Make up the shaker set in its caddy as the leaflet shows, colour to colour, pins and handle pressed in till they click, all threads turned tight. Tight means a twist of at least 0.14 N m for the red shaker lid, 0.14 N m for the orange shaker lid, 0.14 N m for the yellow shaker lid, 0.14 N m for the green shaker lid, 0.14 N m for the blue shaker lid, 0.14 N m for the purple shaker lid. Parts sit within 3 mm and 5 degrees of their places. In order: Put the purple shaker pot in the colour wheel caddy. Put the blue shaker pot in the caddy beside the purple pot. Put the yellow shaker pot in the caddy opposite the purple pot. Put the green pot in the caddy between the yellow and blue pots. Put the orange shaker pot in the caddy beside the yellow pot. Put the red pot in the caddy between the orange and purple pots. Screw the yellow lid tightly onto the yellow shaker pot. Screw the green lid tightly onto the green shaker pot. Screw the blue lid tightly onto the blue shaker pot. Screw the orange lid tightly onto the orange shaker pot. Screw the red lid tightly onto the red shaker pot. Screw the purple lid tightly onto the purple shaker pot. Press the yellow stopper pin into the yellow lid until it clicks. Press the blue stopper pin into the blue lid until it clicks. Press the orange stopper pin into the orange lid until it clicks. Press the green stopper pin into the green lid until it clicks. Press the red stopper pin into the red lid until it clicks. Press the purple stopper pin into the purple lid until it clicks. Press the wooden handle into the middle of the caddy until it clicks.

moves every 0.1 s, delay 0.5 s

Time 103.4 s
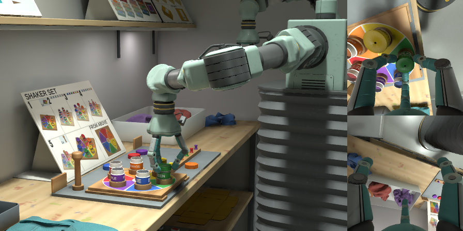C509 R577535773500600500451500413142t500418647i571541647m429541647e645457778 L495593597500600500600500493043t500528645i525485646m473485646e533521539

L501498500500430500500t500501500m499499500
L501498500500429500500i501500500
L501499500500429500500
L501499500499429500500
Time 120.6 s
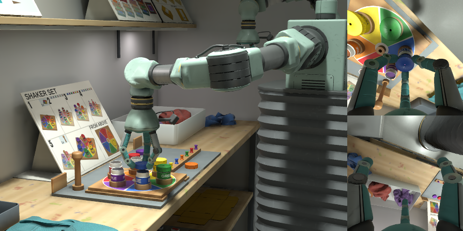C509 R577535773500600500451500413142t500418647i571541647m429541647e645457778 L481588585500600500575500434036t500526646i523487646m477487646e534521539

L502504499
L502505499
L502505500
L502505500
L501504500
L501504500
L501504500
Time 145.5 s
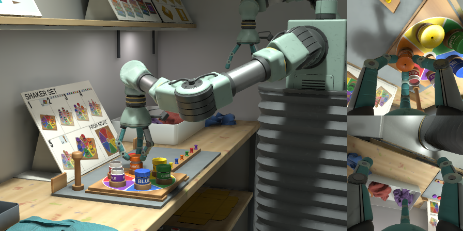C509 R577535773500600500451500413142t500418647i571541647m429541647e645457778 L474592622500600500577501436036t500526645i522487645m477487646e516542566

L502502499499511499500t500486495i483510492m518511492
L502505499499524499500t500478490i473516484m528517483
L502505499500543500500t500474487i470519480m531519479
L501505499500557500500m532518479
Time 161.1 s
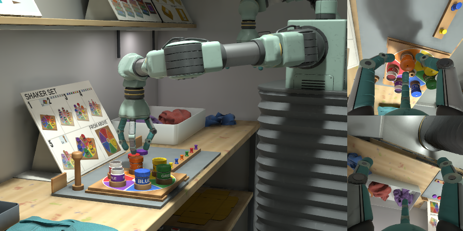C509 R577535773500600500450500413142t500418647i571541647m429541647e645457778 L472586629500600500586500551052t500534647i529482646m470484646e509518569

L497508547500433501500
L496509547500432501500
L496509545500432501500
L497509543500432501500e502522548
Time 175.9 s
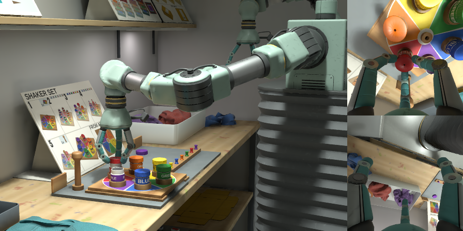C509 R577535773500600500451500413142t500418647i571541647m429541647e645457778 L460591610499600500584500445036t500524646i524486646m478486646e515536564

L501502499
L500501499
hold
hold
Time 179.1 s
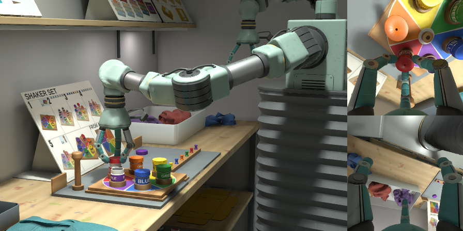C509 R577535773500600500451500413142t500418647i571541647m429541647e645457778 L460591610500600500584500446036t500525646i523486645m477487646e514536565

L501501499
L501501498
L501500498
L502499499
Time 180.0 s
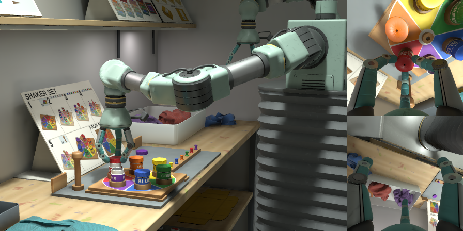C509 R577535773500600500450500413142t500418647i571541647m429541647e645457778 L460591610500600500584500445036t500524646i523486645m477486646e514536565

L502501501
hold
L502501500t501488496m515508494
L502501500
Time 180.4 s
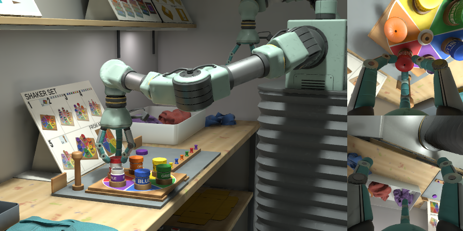C509 R577535773500600500451500413142t500418647i571541647m429541647e645457778 L461591610500600500584500445036t500524646i523486646m477486646e515536564

hold
L502500500
L502500499
L502499498
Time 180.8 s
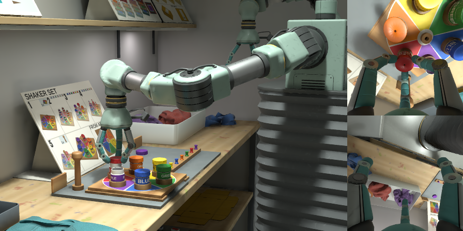C509 R577535773500600500451500413142t500418647i571541647m429541647e645457778 L461591610499600500584500445036t500524646i523486646m477486646e515536564

L502498498
L502499498
L501499498
L501498497
L500499497
L501500498
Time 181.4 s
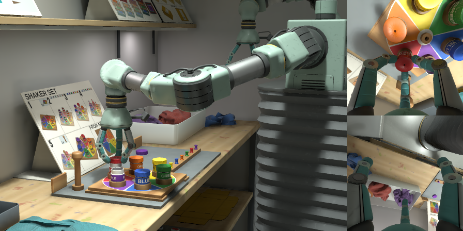C509 R577535773500600500451500413142t500418647i571541647m429541647e645457778 L461591610499600500584500445036t500524646i523486646m477486646e515536564

L501501500
hold
L501501501
L501501500
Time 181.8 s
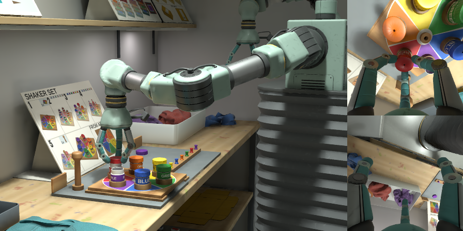C509 R577535773500600500451500413142t500418647i571541647m429541647e645457778 L461590609500600500584500445036t500524646i523486646m477486646e515536564

L502501499
hold
L501500499
L499499499
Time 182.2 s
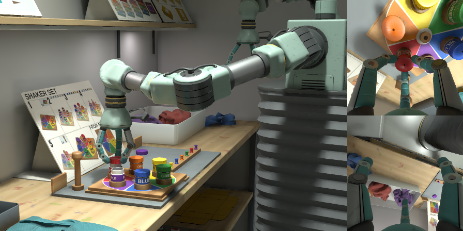C509 R577535773500600500451500413142t500418647i571541647m429541647e645457778 L460591609500600500584500445036t500524646i523486646m477486646e515536564

L500499499
L500498498
L500498499
L499499499
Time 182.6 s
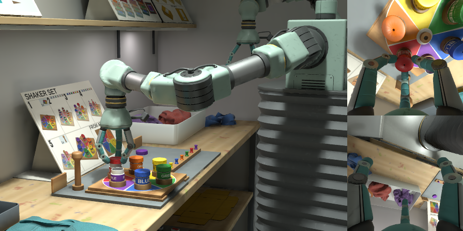C509 R577535773500600500451500413142t500418647i571541647m429541647e645457778 L461591609499600500584500445036t500524646i523486646m477486646e515536564

L499500501
L500501501
L501501500
L502501499
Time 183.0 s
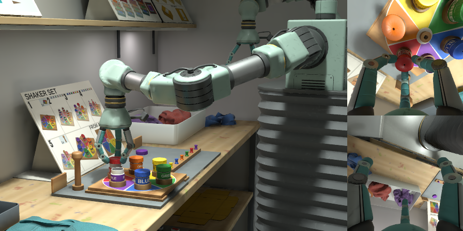C509 R577535773500600500451500413142t500418647i571541647m429541647e645457778 L460591609500600500584500445036t500524646i523486646m477486646e515536564

L502501499
L502502500
L501502500
L501503500500500499500
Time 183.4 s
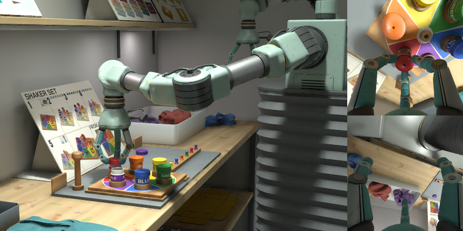C509 R577535773500600500451500413142t500418647i571541647m429541647e645457778 L460591609500600500584500445036t500524646i523486646m477486646e515536564

L501503499501500499500t501488495i484511493
L501504499
hold
L501503499
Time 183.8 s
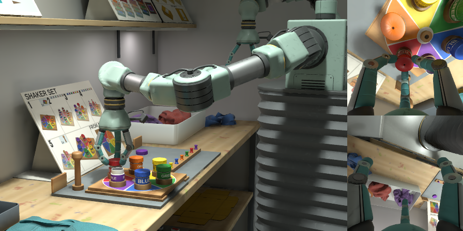C509 R577535773500600500451500413142t500418647i571541647m429541647e645457778 L460592609500600500584500445036t500524646i523486646m477486646e515536564

L501502499
hold
L501502499501500499500
L501499499500500500500
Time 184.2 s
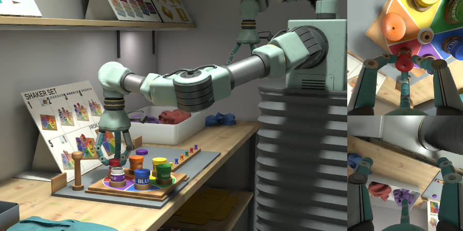C509 R577535773500600500450500413142t500418647i571541647m429541647e645457778 L460592609500600501584500446036t500524646i523486646m477486646e515537564

hold
hold
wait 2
L501503500500512500500t501485493i480513490m517510492
L501506499500526500500t501482492i477515488m521512490
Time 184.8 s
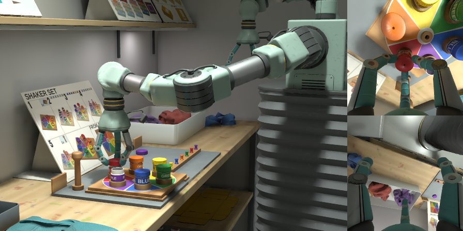C509 R577535773500600500451500413142t500418647i571541647m429541647e645457778 L460592609501600501584500446036t500524646i523486646m478486646e515537564

L501506499500546500500t501482491i476515487m521512489
L501506498500560500500t501481491i475515486m523513488
L500505499500569500500t501481491i474516486
L500505498500573499500t501480491i473517485m525514487
L500505498499574500500t501479490i473518484m526514486
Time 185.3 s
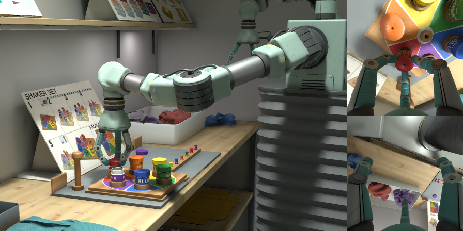C509 R577535773500600500451500413142t500418647i571541647m429541647e645457778 L460592609500600501580500441036t500524646i523486646m478487646e515536564

L500505498499574500500t501479490
L500505499499573500500t501479490i474517485
L500505499499573500500
L500505499500574500500
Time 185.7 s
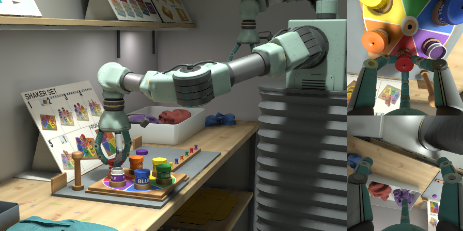C509 R577535774500600500450500413142t500418647i571541647m429541647e645457778 L459593609500600501525501403035t500524646i523486645m477487646e514534564

L500505499500574500500
L500505499500574500500
L500505499499574500500
L500505499499574500500
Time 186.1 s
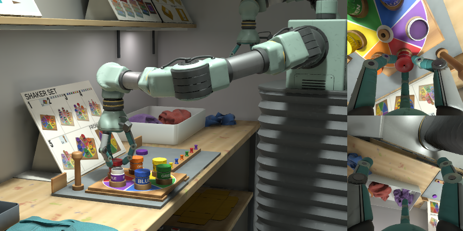C509 R577535774500600500450500413142t500418647i571541647m429541647e645457778 L459593609501600500442500418035t500523646i523486645m477487646e513530564

L500505499499574500500
L500505499500574500500
L500505499500574500500
L501505499500574500500t501479490i474518485m527513486
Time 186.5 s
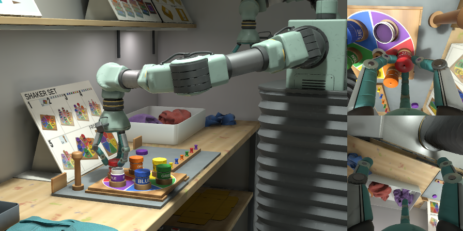C509 R577535774500600500451500413142t500418647i571541647m429541647e645457778 L459593609500600500400500491035t500523646i523486645m477487646e512527564

L501505499500574500500
L501505499500574500500
L501505498500574500500
L501505498500573500500
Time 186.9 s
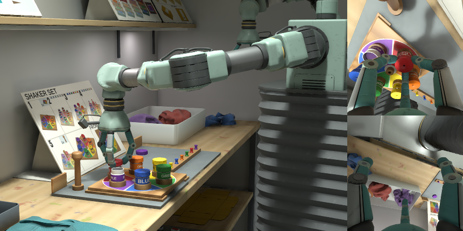C509 R577535774500600500451500413142t500418647i571541647m429541647e645457778 L459593610500600499428501570035t500523645i523485645m477487646e512524564

L501505498501573500500
L501505498500574500500
L501505498500572500500
L501505498500562500500
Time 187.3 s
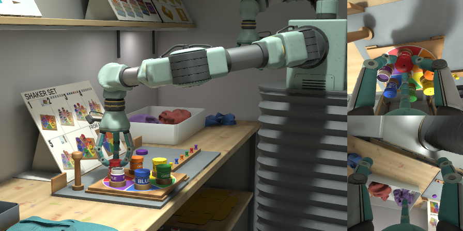C509 R577535773500600500451500413142t500418647i571541647m429541647e645457778 L460593610499600499507501600035t500523646i523486645m477487646e512522564

L501505499500548499500
L501505499500530499500
hold
hold
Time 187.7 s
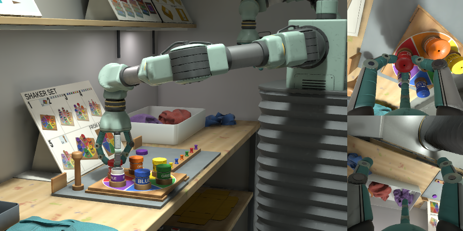C509 R577535773500600500451500413142t500418647i571541647m429541647e645457778 L460593609499600500580501560035t500523646i523486645m478487646e512520563

Lt501479490m527512486
hold
L501504499t501484493i480513490m521510491
L501502500t500495498i493505498m507504498
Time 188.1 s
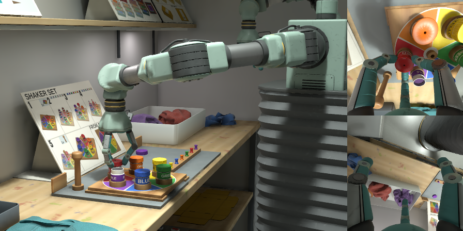C509 R577535773500600500451500413142t500418647i571541647m429541647e645457778 L460593609499600501599501511035t500523646i523486645m478487646e512519563

L501499500t500501500i500499500m499501500
L501499500500499500500t500502500i501499500m498500500
L501499500500498500500t500503500i502498500m497499500
L501499500500497500500t500503500i503498500m497498500
L502498500500495500500t500503500m497498500
L501497500500486500500t500503500i501500500
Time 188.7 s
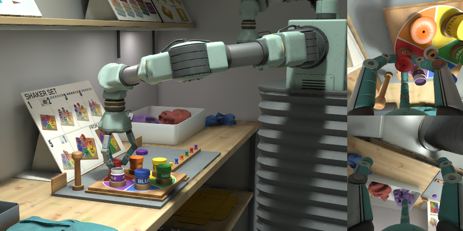C509 R577535773500600500451500413142t500418647i571541647m429541647e645457778 L460593609499600501600500510036t500524646i524486645m478486646e512518563

L501496500500474500500t500503500
L499495500500456500500t500503500i501500500m499500500
L499495500500442501500i501500501
L500497500500433501500
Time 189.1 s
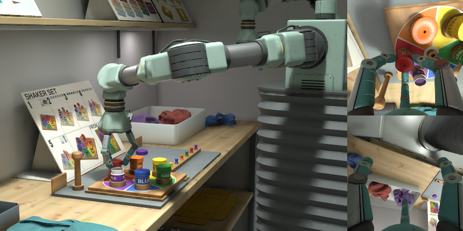C509 R577535773500600500451500413142t500418647i571541647m429541647e645457778 L460593609500600501599500511043t500528646i526484646m475485646e512518563

L501498500500430500500t500501501
L501498500500429500500m499499500
L501498500500429500500
L501498500500429501500
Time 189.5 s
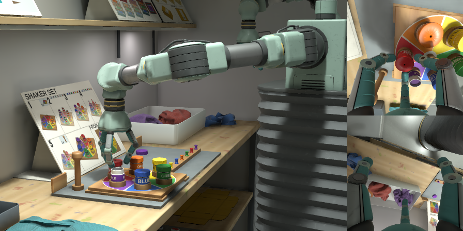C509 R577535773500600500451500413142t500418647i571541647m429541647e645457778 L459593609500600501593500537048t500532646i527484646m473484646e512519563

L502499500500429500500
L502499500500429500500
L502499500500429500500
L501498500500429500500
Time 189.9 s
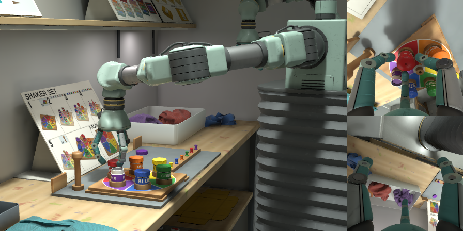C509 R577535773500600500451500413142t500418647i571541647m429541647e645457778 L459592609499600500537500593050t500533647i528484647m472484646e512520563

L501499500500429500500
L501498500500429500500
L501499500499429500500
L501498499499429500500
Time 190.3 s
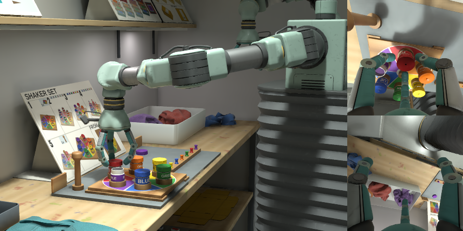C509 R577535773500600500451500413142t500418647i571541647m429541647e645457778 L459592609500600499456500590050t500533647i528484647m471483646e512523563

L501499499499428500500
L501499500500428500500
L501499500500429500500
L501499500500429500500
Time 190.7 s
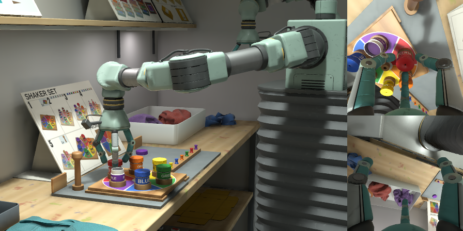C509 R577535773500600500451500413142t500418647i571541647m429541647e645457778 L459592609500600499404500527050t500533647i528484647m471483646e512525564

L501498500500429500500
L502499500500429500500
L502499500500429500500
L501499500500429500500
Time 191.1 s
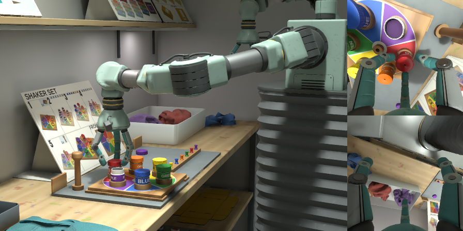C509 R577535773500600500451500413142t500418647i571541647m429541647e645457778 L459592609501600499416501445050t500533647i528484647m471483646e513528564

L501498500500431500500
L501498500500441500500
L502498500499454500500
L501499500500472500500
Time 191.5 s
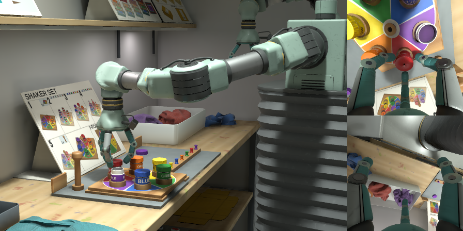C509 R577535773500600500451500413142t500418647i571541647m429541647e645457778 L459592609502600500485501401050t500533647i528484647m471483646e513531564

hold
hold
L501498500
hold
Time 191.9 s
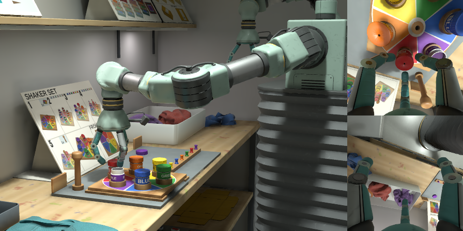C509 R577535773500600500451500413142t500418647i571541647m429541647e645457778 L459592609501600501561501421050t500533647i528484647m471483646e514535564

Lt500495500i496502500m503502501
L501498500499501500500t500494500m508505501
L501498500499502500500t500494500i495503500m505503500
L501498500500503500500t500494500i495503500m505503500
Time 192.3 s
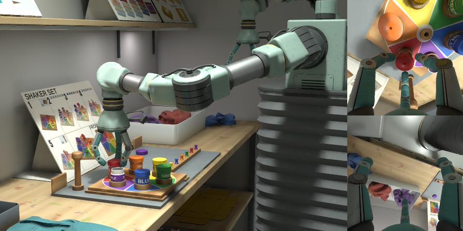C509 R577535773500600500451500413142t500418647i571541647m429541647e645457778 L459592609501600502579500438050t500533647i528484647m471483646e514536565

L501499500500503501500t500499500i498501500m503502500
L502499499500504501500t500490496i489507495m512507495
L502500500500505500500t500482492i479513489m522513488
L502502500500510500500t500482492i478513489m522512488
L502504500500519500500t500488495i485509493m515508493
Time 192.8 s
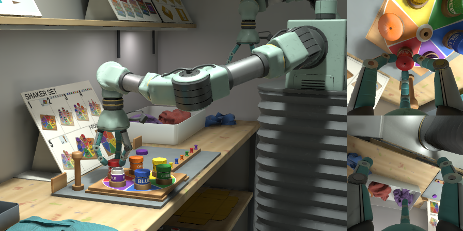C509 R577535773500600500451500413142t500418647i571541647m429541647e645457778 L459592609501600501578500437040t500528647i525486647m477486647e514536565

L502504500500536500500
L502504500500553500500t500487495i483511492m517509492
L502504500500564500500t500484493i480513489m521511489
L502503500500568499500t500481492i477515488m524513487
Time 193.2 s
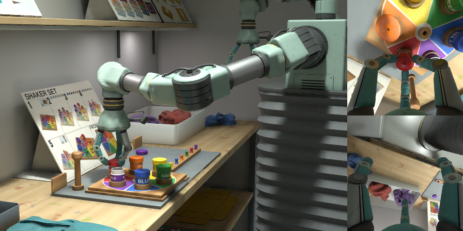C509 R577535773500600500451500413142t500418647i571541647m429541647e645457778 L459592609500600501575500433036t500526646i523486646m479488646e514536564

L502503499500569499500
L502503499499569500500t500481491i477515487m525512486
L502503499500569500500
L502503499500569500500
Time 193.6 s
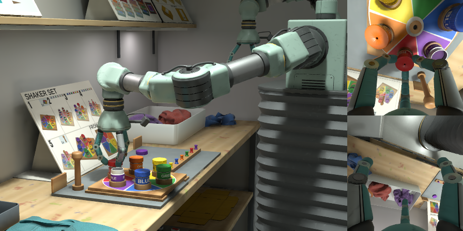C509 R577535773500600500450500413142t500418647i571541647m429541647e645457778 L459593609500600501539501408036t500525646i523486646m478488646e514534564

L502503499500569500500t500480491i476516486m526513486
L502503498500570500500i475517485m527513485
L502504498499570500500i474517485
L502505498499569500500
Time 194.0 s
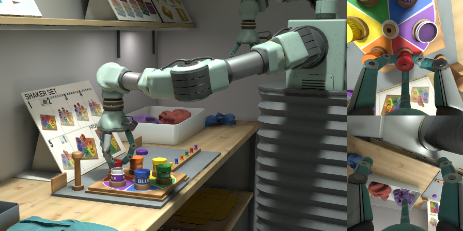C509 R577535773500600500450500413142t500418647i571541647m429541647e645457778 L459593610501600500460500408035t500525646i523486646m479488646e513531564

L502506498499569500500i475517485
L502508498500569500500
L501510498500569499500
L502511498500568499500
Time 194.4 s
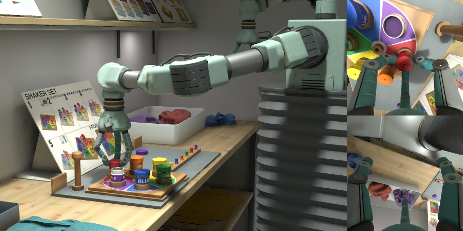C509 R577535773500600500451500413142t500418647i571541647m429541647e645457778 L459593610500600500410500456035t500525646i523486646m479488646e513528564

L501511497499560500500
L501511496499550500500t500478490i472516485m527516484
L501511496500540500500t500478489i471517484m528516483
L501511496500534499500t500477489m528516483
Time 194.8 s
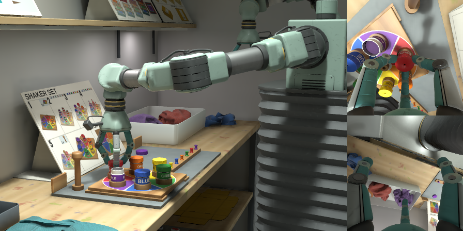C509 R577535774500600500451500413142t500418647i571541647m429541647e645457778 L460593610499600499411500545035t500525646i523486646m479488646e512525564

L501510496500530499500
L500510496499529499500i472518483
L500510496499529499500
L501510496499529499500
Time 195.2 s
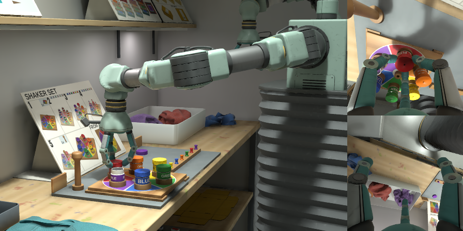C509 R577535774500600500451500413142t500418647i571541647m429541647e645457778 L460594610498600499458500591035t500525646i523486645m479489645e512523563

L501509496500523499500i473520484m532514482
L501509496500517500500t500476488i473521483m533513481
L501509496500512500500m533513481
L501509496499511500500
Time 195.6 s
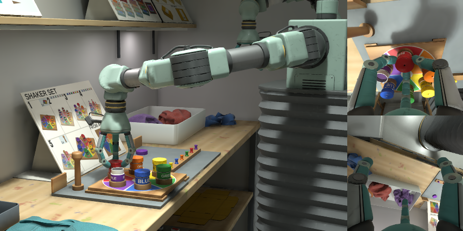C509 R577535774500600500450500413142t500418647i571541647m429541647e645457778 L460594609498600500493500600034t500525645i521484645m477491645e512523563

L501509496499510499500
L500509496499510499500
L500509496499510500500
L500509496499510500500
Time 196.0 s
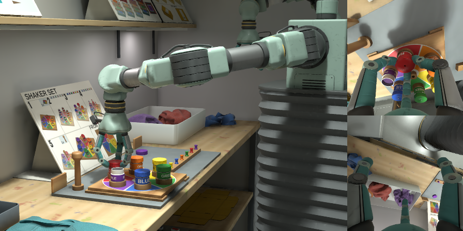C509 R577535774500600500450500413142t500418647i571541647m429541647e645457778 L460594609498600501519500598034t500525645i519483644m476493645e512522563

L500509496499510500500
L500509496500510499500
L500509496500510500500
L500509496500511500500
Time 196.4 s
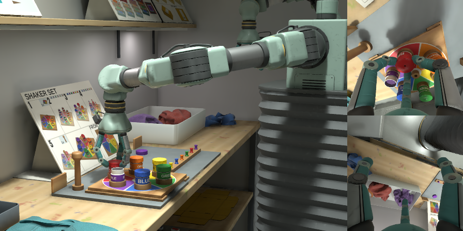C509 R577535774500600500451500413142t500418647i571541647m429541647e645457778 L460594609499600500530500595034t500525645i519483644m476493645e512522563

L500509496499517500500
L499509496499523500500
L499510496499527500500
L499510496499528500500
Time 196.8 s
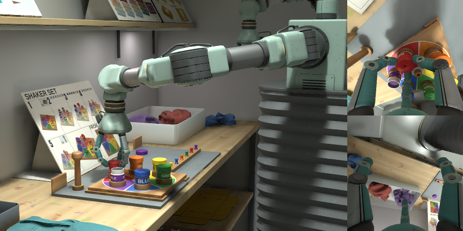C509 R577535774500600500451500413142t500418647i571541647m429541647e645457778 L459594609499600501540500591034t500525646i518483644m475494645e512521563

L498510496499529500500
L498510496499529500500
L498510496500524500500
L498510496500517500500
